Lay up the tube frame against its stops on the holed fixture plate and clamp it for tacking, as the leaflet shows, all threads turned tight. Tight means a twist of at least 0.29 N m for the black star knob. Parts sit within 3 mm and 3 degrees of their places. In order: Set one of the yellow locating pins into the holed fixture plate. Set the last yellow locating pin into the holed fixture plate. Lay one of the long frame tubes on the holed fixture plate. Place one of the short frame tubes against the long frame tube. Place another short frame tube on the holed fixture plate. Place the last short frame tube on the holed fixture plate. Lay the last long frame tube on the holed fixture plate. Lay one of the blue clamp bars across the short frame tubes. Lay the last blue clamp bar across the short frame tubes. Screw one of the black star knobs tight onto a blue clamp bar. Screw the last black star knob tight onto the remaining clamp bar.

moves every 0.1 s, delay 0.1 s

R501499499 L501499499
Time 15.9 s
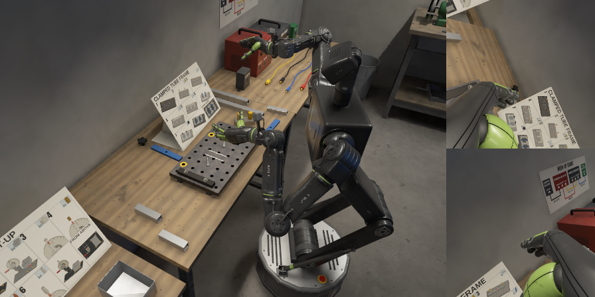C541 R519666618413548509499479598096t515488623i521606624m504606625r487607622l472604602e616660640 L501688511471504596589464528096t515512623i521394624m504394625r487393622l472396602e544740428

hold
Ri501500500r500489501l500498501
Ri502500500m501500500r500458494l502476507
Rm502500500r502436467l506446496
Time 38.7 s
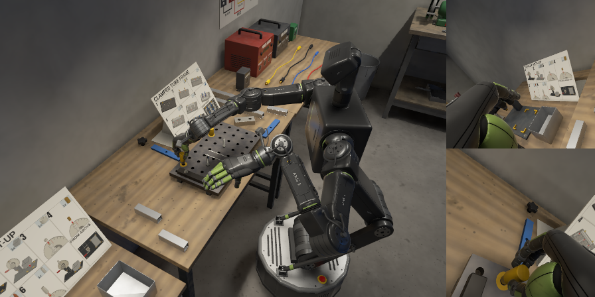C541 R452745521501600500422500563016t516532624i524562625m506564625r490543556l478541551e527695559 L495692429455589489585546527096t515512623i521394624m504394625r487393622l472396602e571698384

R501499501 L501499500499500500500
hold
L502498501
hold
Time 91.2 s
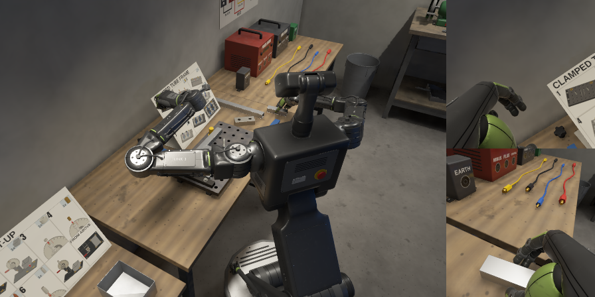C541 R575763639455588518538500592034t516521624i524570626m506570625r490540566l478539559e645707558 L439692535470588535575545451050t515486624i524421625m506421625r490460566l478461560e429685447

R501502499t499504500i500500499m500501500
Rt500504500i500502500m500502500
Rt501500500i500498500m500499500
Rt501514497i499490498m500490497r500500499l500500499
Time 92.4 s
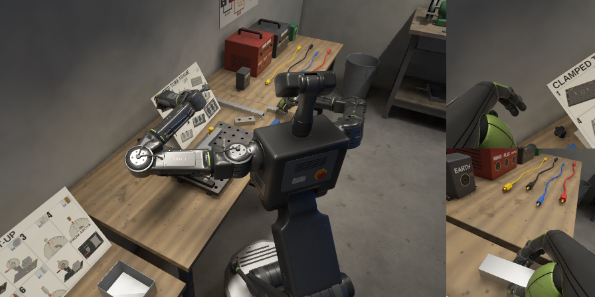C541 R574762639455588518538500592024t515527624i522566625m506565625r490540560l479540554e645708558 L439692535470588535575545451050t515486624i524421625m506421625r490460566l478461560e429685447

R485468482e501486503
R475473471500501500500e495493504
R467484463500502500500r499501499l500501499e490499505
R463490460500502500500
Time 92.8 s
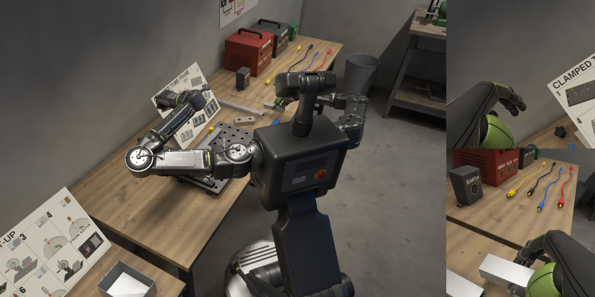C541 R567752630455587519540501592024t515527624i522566625m506565625r490541557l479540552e646703559 L439692535470588535575545451050t515486624i524421625m506421625r490460566l478461560e429685447

R463491459
R462490458500501500500r500501499l500501499
R463491458500502500500e470501510
R463492459
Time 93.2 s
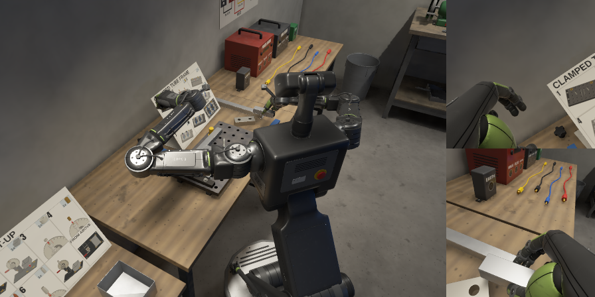C541 R550748612456587520542500591024t515527624i522566625m506565625r490542556l478541551e638705562 L439692535470589535575545451050t515486624i524421625m506421625r490460566l478461560e429685447

R463491459500502500500
R463492459
R464492459499501500500e457501505
R464491459499502500500e453500503
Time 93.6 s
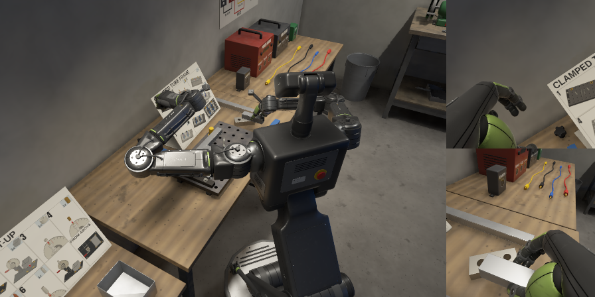C541 R534745595457587521545500589024t515527624i522566625m506565625r490542556l478542551e622707566 L439692535470588535575545451050t515486624i524421625m506421625r490460566l478461560e429685447

R464491459500502500500e451501500
R464492459t503536484e449502496
R465493460500501500500e451502493
R469502464500502500500e456506490
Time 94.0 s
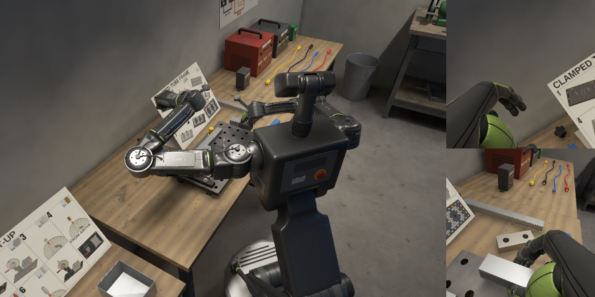C541 R518742578457588522547500588024t515527624i522566625m506565625r490542556l478542551e602707566 L439692535470589535575545451050t515486624i524421625m506421625r490460566l478461560e429685447

R476513471e465511488
R486519483e480511491
R496518493
R501511498
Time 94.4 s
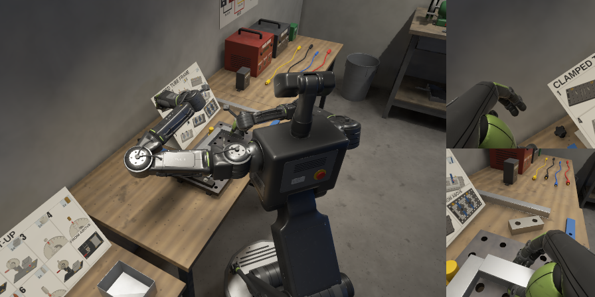C541 R509748567458588523548500587024t514527624i522565625m506565625r490542556l478542551e587711562 L439692535470588535575545451050t515486624i524421625m506421625r490460566l478461560e429685447

hold
hold
hold
R501503501
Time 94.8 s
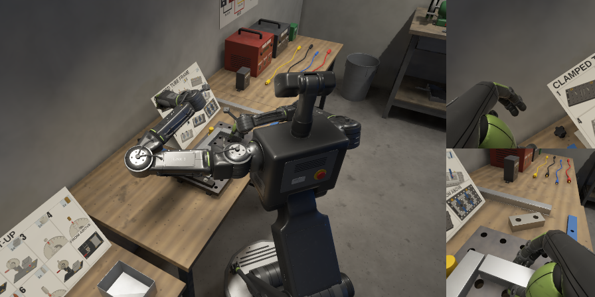C541 R509750567458588523548500588024t514527624i522565625m506565625r490542556l478542551e587712561 L439692535470588536575545451050t515486624i524421625m506421625r490460566l478461560e429685447

R500508502
R499507502
R498503502
R497500502
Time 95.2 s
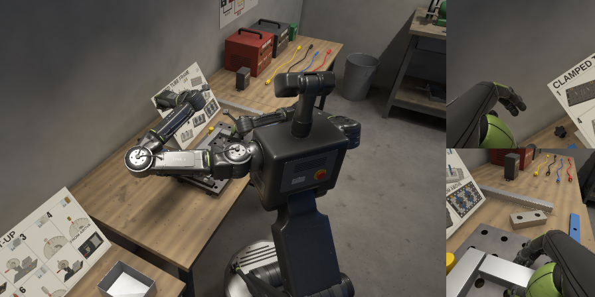C541 R508753568458588523548500588024t514527624i522565625m506565625r490542556l478542551e587714561 L439692535470589535575545451050t515486624i524421625m506421625r490460566l478461560e429685447

R497499501
hold
R500498500
hold
hold
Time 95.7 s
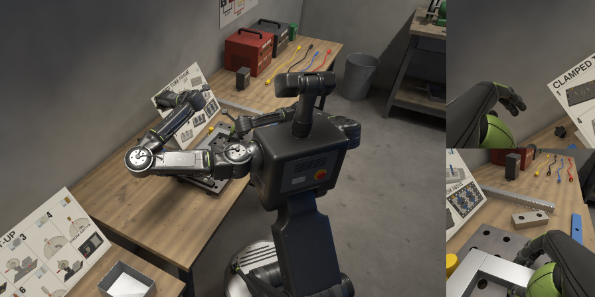C541 R507753569458588523548500588024t514527624i522565625m506565625r490542556l478542551e586714561 L439692535470588535575545451050t515486624i524421625m506421625r490460566l478461560e429685447

Rt502519495i500489497m500490497
Rt501500500i500499500m500499500
R500498500t500498500i500502500m500502500
Rt500496500i499504500m500504500
Rt500491500i500510500m500510500r500499502l500499501
Rt501487500i500514500m500514500r500497503l501497503
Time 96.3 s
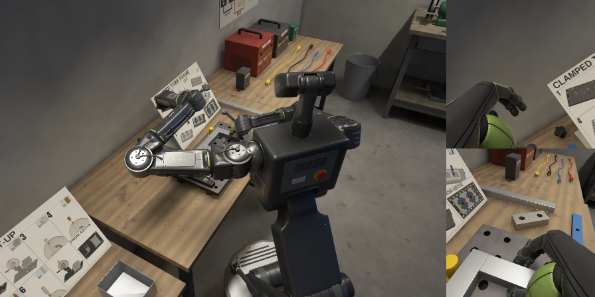C541 R507753569458588523548500588031t514523624i522569626m506569625r490542556l478542551e586714561 L439692535470589535575545451050t515486624i524421625m506421625r490460566l478461560e429685447

Rt501491500i501510500m500509500r500498506l501498505
Rt501497500i501504500r500499504
R503499500r500500503l500500502
Rr500500502l500501503
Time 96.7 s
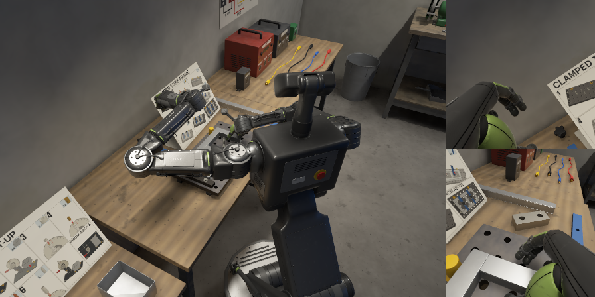C541 R507753569458588523548500588052t515513624i523580626m506580626r490540562l479539556e586714561 L439692535470588535575545451050t515486624i524421625m506421625r490460566l478461560e429685447

R502499499r500500502
Rr500500502l500500503
Rr500500502
Rr500500502
R502492501
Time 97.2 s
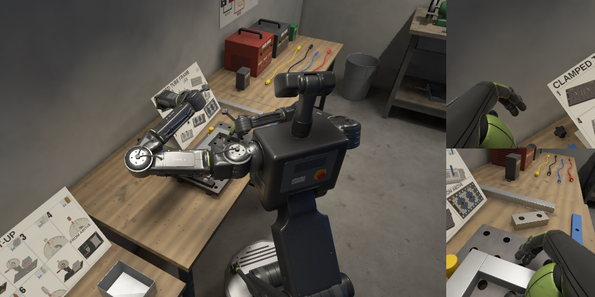C541 R507753569458588523548500588051t515514624i523580626m506580626r490540564l478539559e587714561 L439692535470588535575545451050t515486624i524421625m506421625r490460566l478461560e429685447

R502480503
R505473512e504481507
R509472526499499499500e513479510
R512479539e520483510
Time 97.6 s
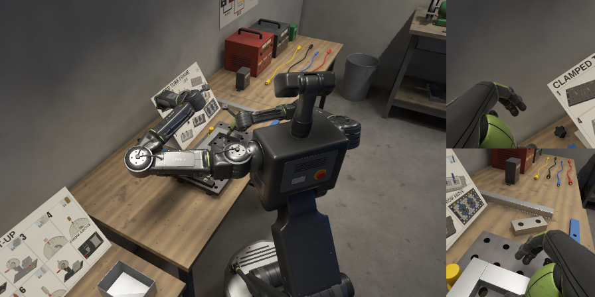C541 R508747571458588523548500588051t515514624i523580626m506580626r490540566l478539559e588710562 L439692535470588535575545451050t515486624i524421625m506421625r490460566l478461560e429685447

R513490547
R513498550
R513502550
R512504549e514496503
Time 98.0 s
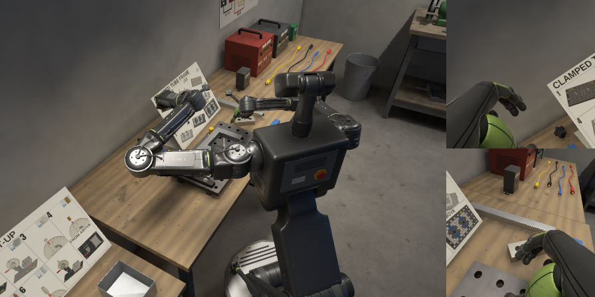C541 R513742591459589521547501588051t515514624i523580626m506580626r490540566l478539559e596705566 L439692535470588535575545451050t515486624i524421625m506421625r490460566l478461560e429685447

R512505549
R513505549
R513506549
R513507549
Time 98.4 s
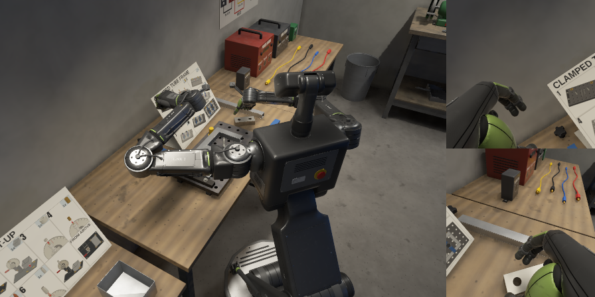C541 R517744612459589521547501588051t515514624i523580626m506580626r490540566l478539559e601704567 L439692535470588536575545451050t515486624i524421625m506421625r490460566l478461560e429685447

R512507549e494498500
R512509547500501500500e489497499
R511512544
R509516533
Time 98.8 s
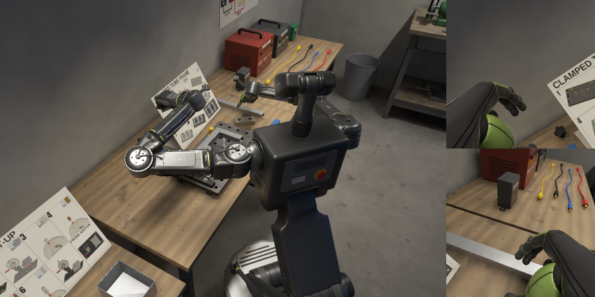C541 R522748633459589521548501588051t515514624i523580626m506580626r490540566l478539559e600703567 L439692535470588535575545451050t515486624i524421625m506421625r490460566l478461560e429685447

R506520518
R502516506
R501508500
hold
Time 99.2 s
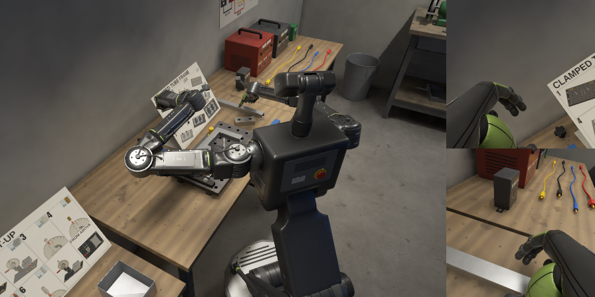C541 R525755643459589521548501588051t515514624i523580626m506580626r490540566l478539559e595706565 L439692535470589535575545451050t515486624i524421625m506421625r490460566l478461560e429685447

hold
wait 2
R500499499
hold
R500498499
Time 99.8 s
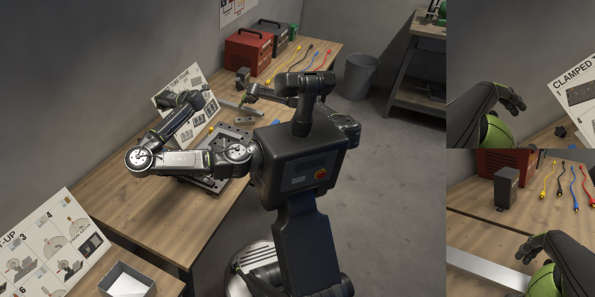C541 R525756643459589522548501588051t515514624i523580626m506580626r490540566l478539559e595706565 L439692535470588535575545451050t515486624i524421625m506421625r490460566l478461560e429685447

hold
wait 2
R503502499501500500500t500505500i500495500m500495500
R504506499
R504510499t500505500i500494500m500495500
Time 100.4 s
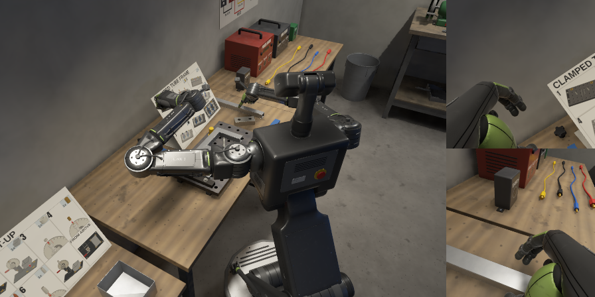C541 R524756643459588522548500588049t515515624i523579626m506579626r490540566l478539559e595707565 L439692535470588535575545451050t515486624i524421625m506421625r490460566l478461560e429685447

R503511499t500504500i500494500m500495500
R502511499t500504500i500493500m500495500
R501509499i500493500m500495500
R501507499t500504500i500493500m500495500
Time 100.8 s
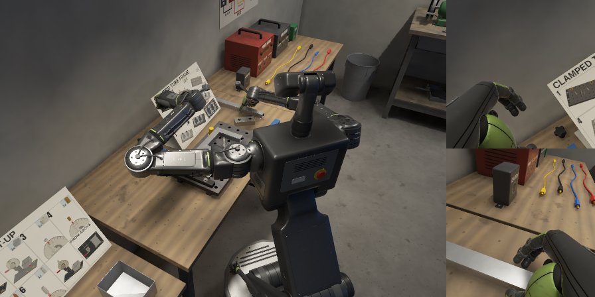C541 R525761643459588522548500588036t515520624i523571626m506572626r490540566l478539559e595709564 L439692535470588535575545451050t515486624i524421625m506421625r490460566l478461560e429685447

R502505499t500504500i500498499m500495500
R501502499t500504500i500499499m500494500
Rt500504500m500500499
Rt500505499i500495499m500496498
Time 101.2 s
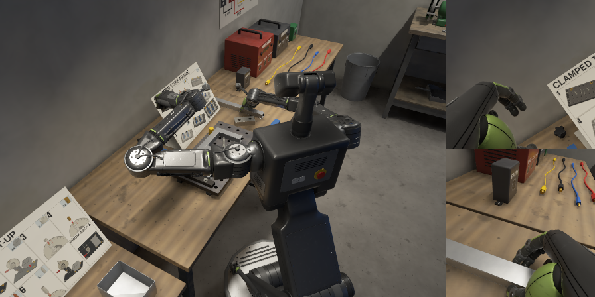C541 R526764643459588523548500588028t515524624i524568626m506567626r490540566l478539559e594710564 L439692535470588535575545451050t515486624i524421625m506421625r490460566l478461560e429685447

Rt502520494i499488497m500489495r500501498l501500498
Rt503532487i497481494m499481492r500500497
Rt504536484i497479492m499480491l501501497
Ri497479493r500500497
Rm499480492r500500497l500500498
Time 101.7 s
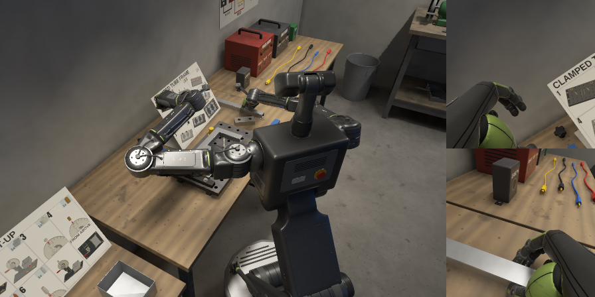C541 R525764643459588522548500588024t515528624i523567625m506567625r490540563l479540557e594710564 L439692535470589535575545451050t515486624i524421625m506421625r490460566l478461560e429685447

Rt504535485l500500498
Rr500500497l500500498
R501498499
R501492499m499480491r500501497l500501498
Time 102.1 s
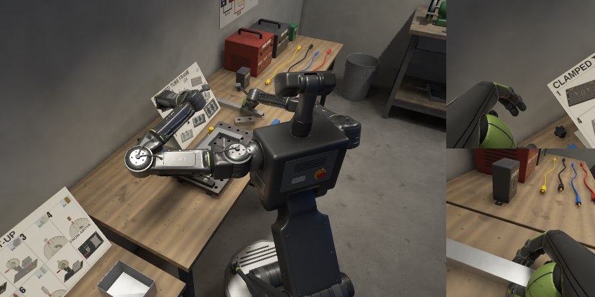C541 R525764643459588523548500588024t515528624i524566625m506566625r490540560l479540554e594710564 L439692535470588535575545451050t515486624i524421625m506421625r490460566l478461560e429685447

R501484499
R504470500e509484505
R509461499501498501500r500501499l500501498
R517454498500495502500
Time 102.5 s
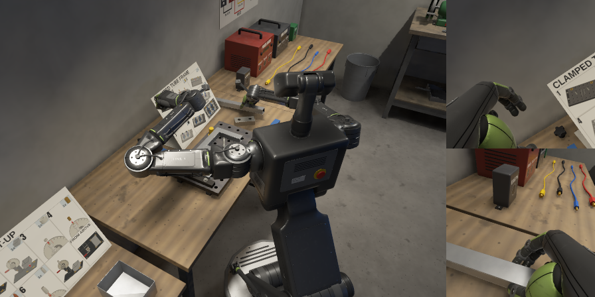C541 R526757643459589522548500588024t514527624i524566626m505566625r490541557l479541552e596708565 L439692535470589535575545451050t515486624i524421625m506421625r490460566l478461560e429685447

R525453497500492503500
R534455497500490503500t505536484r499501499
R538458495500488503500
R536461490499485503500e549485498
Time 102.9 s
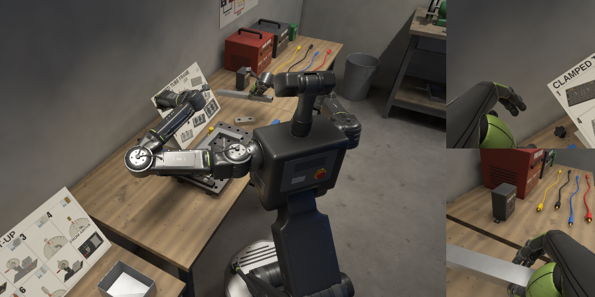C541 R537739642455588517537501593024t515527624i524566626m505566625r490542556l478542551e612701568 L439692535470588536575545451050t515486624i524421625m506421625r490460566l478461560e429685447

R529465482499483503500e545487495
R518474473500482503500e540494492
R508482466500481503500e532498492
R500490460500481503500e526501492
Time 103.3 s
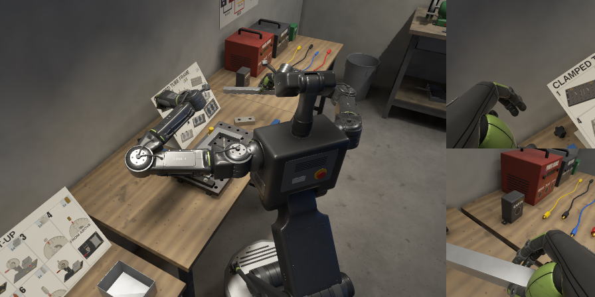C541 R547727633450586504513503599024t515527624i524566626m505566625r490542556l478542551e632696566 L439692535470588535575545451050t515486624i524421625m506421625r490460566l478461560e429685446

R495494457500481502500e522502492
R490497454500481502500e517504493
R487499453500481502500e511505495
R485503451500481502500e508505496
